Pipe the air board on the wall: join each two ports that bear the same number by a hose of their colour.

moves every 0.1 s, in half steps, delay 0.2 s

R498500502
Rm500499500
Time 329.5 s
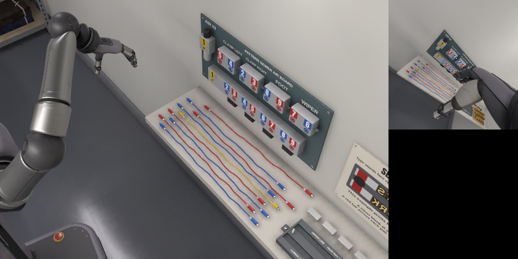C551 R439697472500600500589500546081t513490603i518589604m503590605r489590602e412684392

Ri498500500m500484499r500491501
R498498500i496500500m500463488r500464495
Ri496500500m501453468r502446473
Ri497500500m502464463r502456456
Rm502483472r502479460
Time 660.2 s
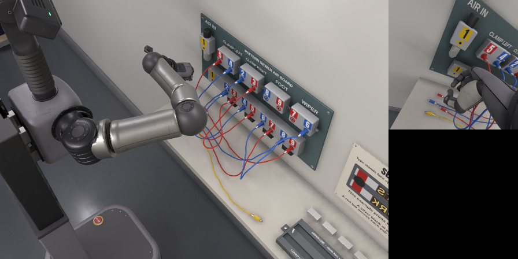C551 R480764527492594532594496534001t515529591i515550592m506537563r491534556e490711435

R539618489496468503500e505556471
R548614483496470503500e503548471
R551608477496478501500e500546478
R548596473498484500500e498544480
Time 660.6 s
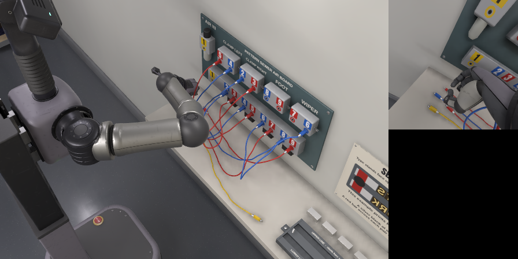C551 R485788526484595527585499553001t515529591i515550592m506537563r491534556e491722432

R538574475
R527552481
R512526490
R503512495
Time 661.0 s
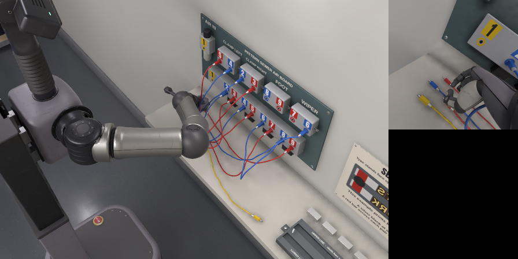C551 R492801522482595525581500559001t515529591i515550592m506537563r491534556e491728429

hold
hold
hold
R489510504
R477524508500502500500
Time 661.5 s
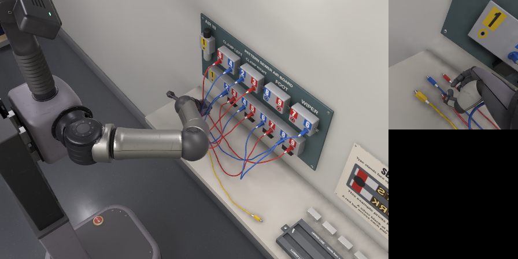C551 R493803521482595525581500559001t515529591i515550592m506537563r491534556e491729429

R469536509
R469540509500504500500
R481536505
R489530504t500496500i500504500
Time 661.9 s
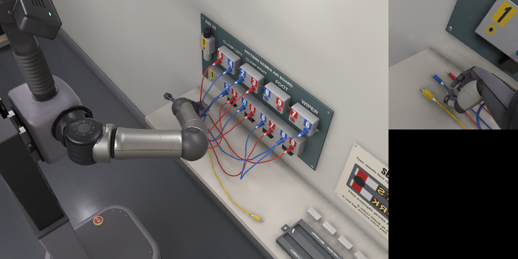C551 R490808522482595525581500558001t515529591i515550592m506537563r491534556e491732430

R499518504t500495500i500505500
R503508506t500495500
R507502505
R507500505i499502500
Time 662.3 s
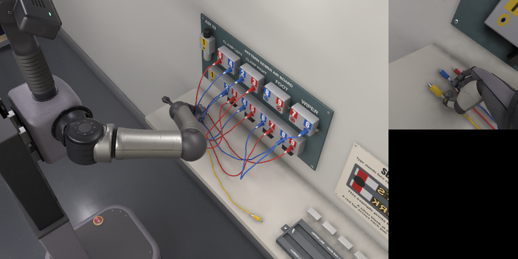C551 R489813523482595525582500557006t515526590i515553592m506537563r491534556e490735433

hold
R502498502
R505498493
R511500484
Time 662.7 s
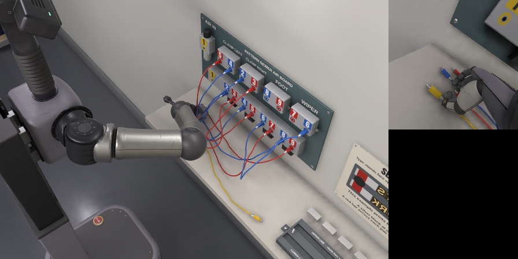C551 R490813524482595525582500557009t515524590i514555592m506537563r491534556e490735433

R516500475
R517500471
R515500471t499500500e502498467
R512502474e501502473
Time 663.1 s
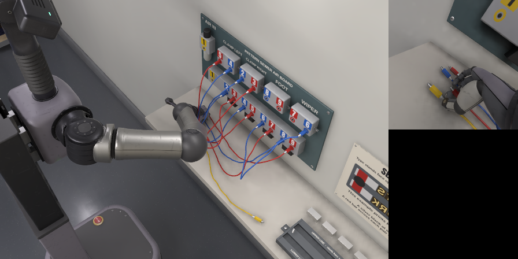C551 R492813521482595526582500557009t515524590i514555592m506537563r491534556e490735431

R507502483e500502480
hold
hold
Rt500504500i500496500
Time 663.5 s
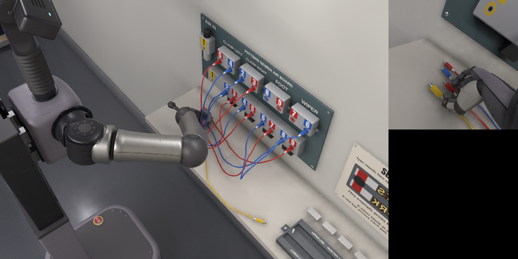C551 R494813517482595526582500557009t514524590i514555592m506537563r491534556e490734427

Ri500495500
Rt500504500
Ri500495500
Ri501495500
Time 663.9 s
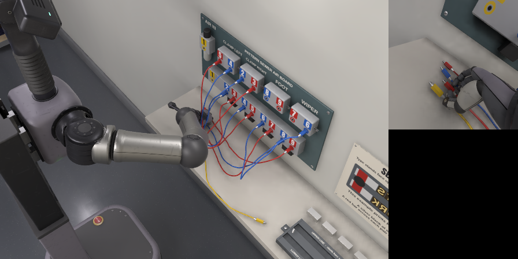C551 R494813517482595526582500557004t514527590i515552592m506537563r491534556e490734426

Rt500502500i501495500
Rt501502498i501496498m500500499
Rt501503498i501495498m500500498r500500499
Rt500504498r500500498
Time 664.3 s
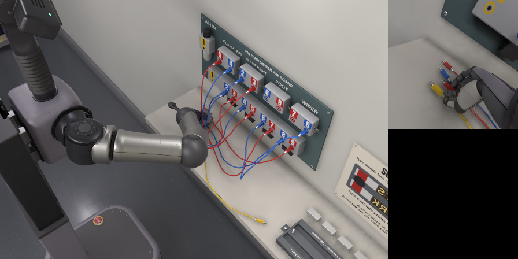C551 R494813517482595526582500557002t514528591i516548592m506537563r491534556e490734426

Rm500500498
R496498501
R496486501
R494474499i500496498r500501499
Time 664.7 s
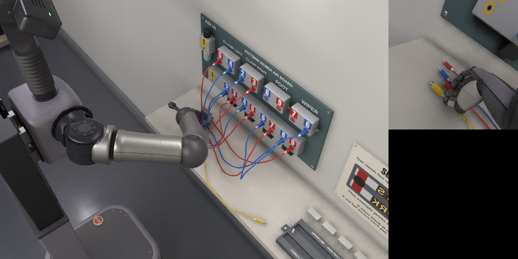C551 R494813517482595526582500557001t515528590i516547591m506537560r491534554e490734426

R489460494
R482456489t501505498i501495498m500500499
R484466489
Rt501507497i501494497r500500499
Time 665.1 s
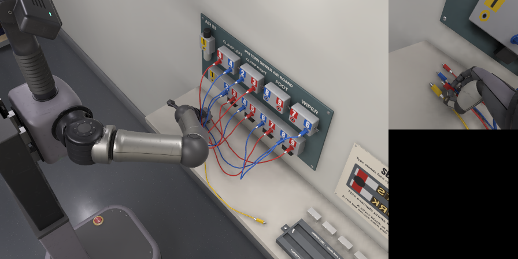C551 R493809516482595526582500557001t514528590i515547591m506537560r491534553e491732425

R496494499t501508497i501493496m500500499
Ri501492496m500500498r500500498
Rt501509496i501491495r500500498
Rm500500497r500500498
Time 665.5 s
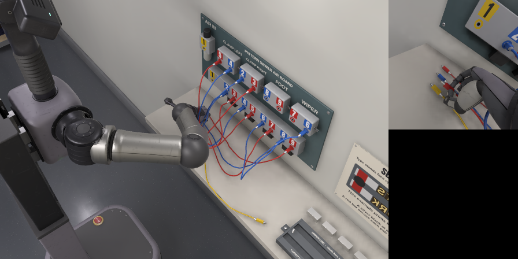C551 R492806515482595526582500557000t514529590i516547592m506537559r491535552e491730423

Rt501510495i502490494r500501498
Rm500500498r500501498
Rt501511494i502489493m500500498r500501498
hold
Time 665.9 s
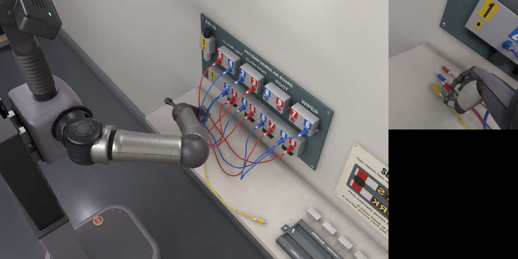C551 R492805515482595525582500557000t514529590i516547592m506537556r491535549e491730423

hold
Rt502511494m500501499r500501499
hold
hold
